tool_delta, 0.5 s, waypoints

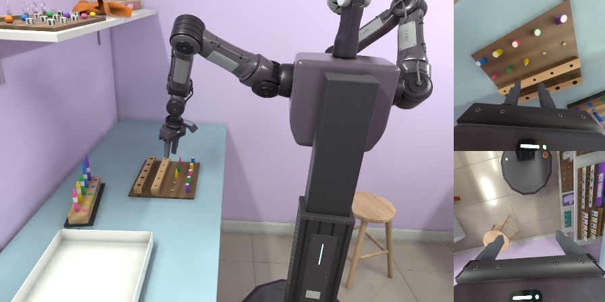R 420 487 1416, 0 100 0, -99 0 14, 110. L -199 607 1284, -14 99 8, -51 0 -86, 36. Base. Camera 730, 2 42 91, 100 -5 0

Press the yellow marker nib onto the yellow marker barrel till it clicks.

R500500500 L528486537501501505500 B500500500
